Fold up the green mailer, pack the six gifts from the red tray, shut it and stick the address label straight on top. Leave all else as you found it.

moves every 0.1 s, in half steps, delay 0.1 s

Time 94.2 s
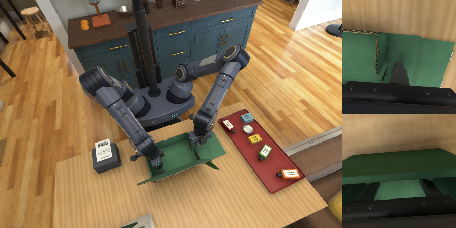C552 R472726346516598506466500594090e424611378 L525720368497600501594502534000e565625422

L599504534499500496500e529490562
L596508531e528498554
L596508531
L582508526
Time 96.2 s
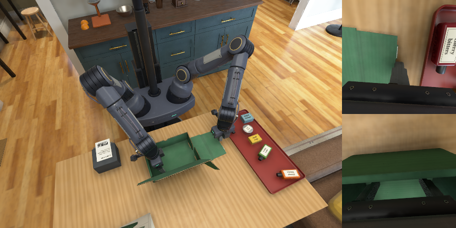C552 R472726346516598506466500594090e424610378 L555727377501600500594499534000e573623438

L477456493496500511500e500490523
L466446489492500516500e502490529
L458450485492500519500
L453470483494500515500
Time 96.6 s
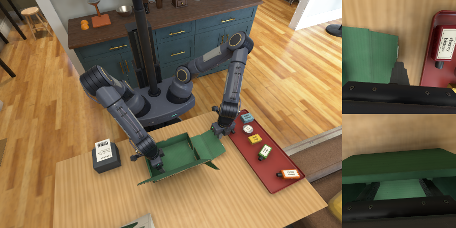C552 R472726346516599506465500594090e424610378 L552718376494600498594506534000e573621442

L459490487496500511500
L493496498496500511500
L537498514494500512500
L556514519
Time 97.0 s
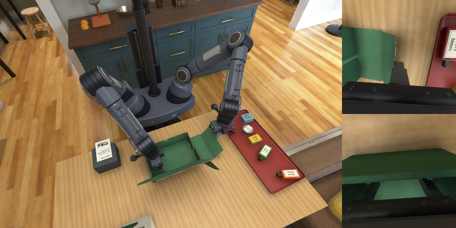C552 R472726346516598506465500594090e424610378 L549714375486599496593514533000e573621444

L545540515
L525556508
L505552503
L498530501500500500500e514520492
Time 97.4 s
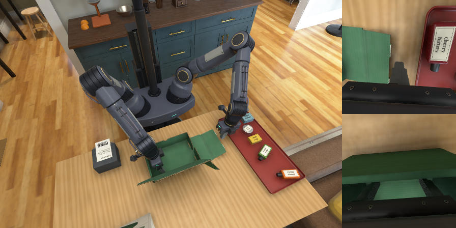C552 R472726346516598506465500594090e423610378 L557723378484599494593517533000e577624448

hold
hold
hold
L488500497498500507500
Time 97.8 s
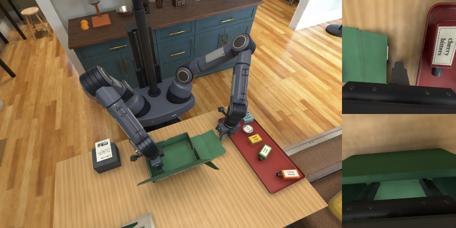C552 R472726346516598506465500594090e424610378 L557726378484598494593517533000e579626447

L477500493496500514500
L473500491494500518500
L473496491492500519500
L474486493490500529500
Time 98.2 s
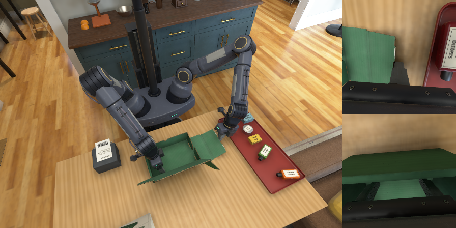C552 R472726346516598506465500594090e424610378 L553726377474596491590528532000e581629448

L473474491487500538510
L466460489487500536500
L458446490490500526526
L458442492494500515500e498494517
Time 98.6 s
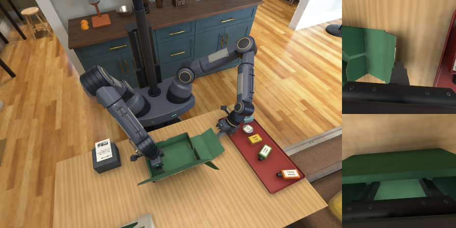C552 R472726346516599506465500594090e424610378 L548719375453586483581550529003e586634454

L462446497498500507531e490482510
L465456497e488480504
L466466499500500503512e491484502
L462474500499502506500
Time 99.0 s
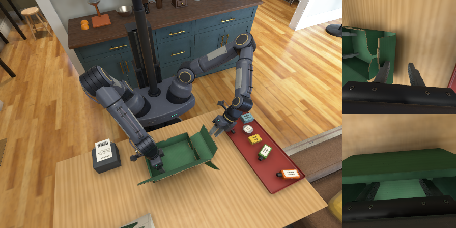C552 R472726346516598506465500594090e424610378 L540708374449584481579555529048e584631456

L456478497499502506500
L448484493498500507500
L441490491496500508500
L434496488496502508500
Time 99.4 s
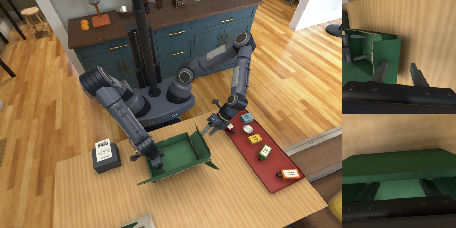C552 R472726346516598506465500594090e424610378 L533704373445581480576558528051e583629455

L432502488496502508500
L437508491
L443512496
L449514497502500499500
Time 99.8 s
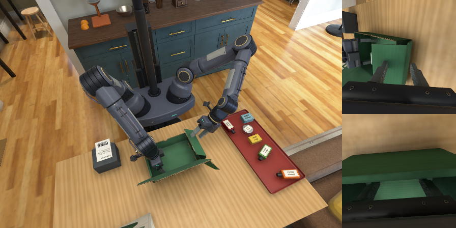C552 R472726346516598506465500594090e424610378 L518704370441578478573563526051e582630450

L452516497503500495500e486496463
L463522496508500481500
L479526499511502468500
L492528499513500462500
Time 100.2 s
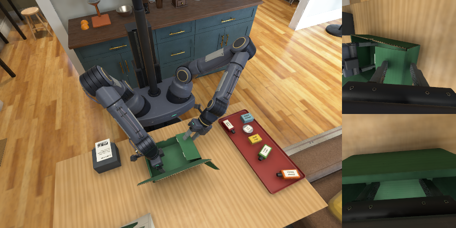C552 R472726346516598506465500594090e424610378 L510707369445581480576558528051e578627442

L497528500514500460495
L500532500520502464500
L502532499525502470486
L503530500530504476500
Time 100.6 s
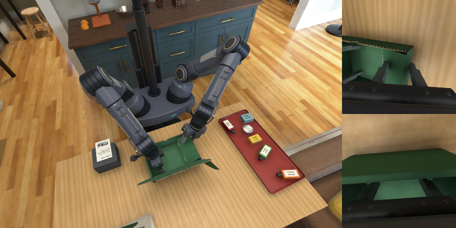C552 R472726346516598506465500594090e424610378 L508713369468594491589533532046e566620431

L500532500535506483490
L501528502538504487500
L498524501538504493500
L502520503540504496500e484554438
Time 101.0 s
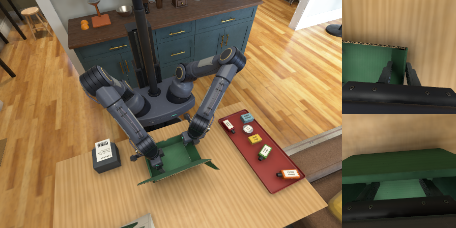C552 R472726346516599506465500594090e424610378 L510718369482597515593511535029e559624417

L505516503539504497490e486554444
L512510506527504499486
L509506505514502502490
L508504504505500503491
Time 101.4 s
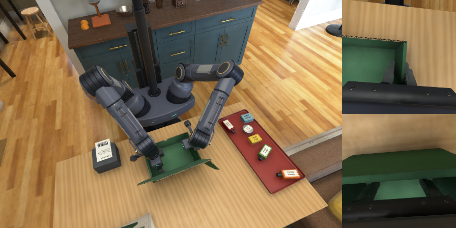C552 R472726346516598506465500594090e424610378 L511720370486590541594500534018e556633407

L505500503501500502492
L502498503500500500494
L502496503500500500495
L501496502500500500495
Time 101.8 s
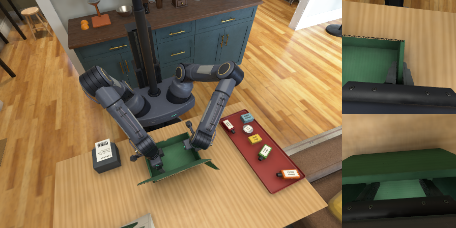C552 R472726346516598506465500594090e423610378 L512720370484589543594500534009e557634406

L501496502502500499495
hold
L500496503500500500500
hold
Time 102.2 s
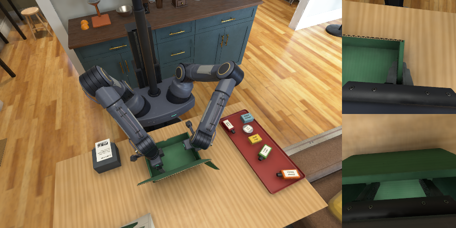C552 R472726346516598506465500594090e423610378 L513720370485589543594500534008e557634406

hold
hold
L501504502500500500509
L501514502
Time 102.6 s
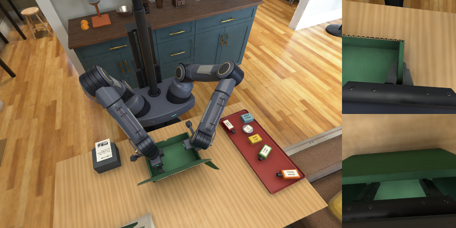C552 R472726346516598506465500594090e423610378 L513720370485589543594500534008e557634406

L501522502
L501528502500500500509
L501528502
L500530503
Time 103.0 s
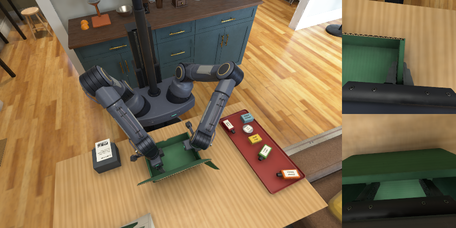C552 R472726346516598506465500594090e424610378 L513722370485590541594500534009e557635406

L501534504
L499534506
L499532508
hold
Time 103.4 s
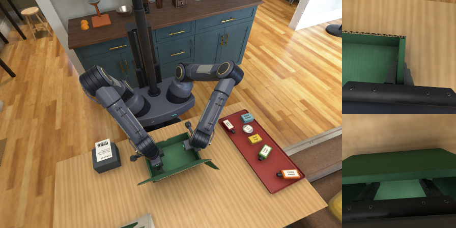C552 R472726346516598506465500594090e424611378 L513724369487592537594500533009e557634406

L497528510
hold
L497528510
hold
hold
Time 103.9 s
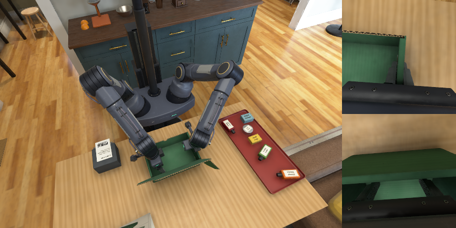C552 R472726346516598506465500594090e424611378 L513724369487592537594500533009e557634406

hold
hold
L497518510515498506522
L497508510
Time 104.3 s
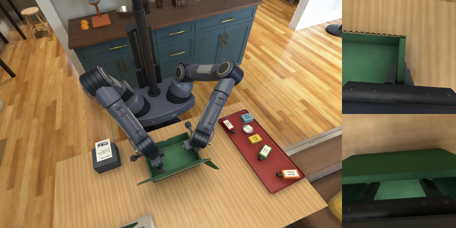C552 R472726346516598506465500594090e424611378 L513724369487592537594500534009e557634406

L497498510
L497490510514500504500
L498488507
L498488504
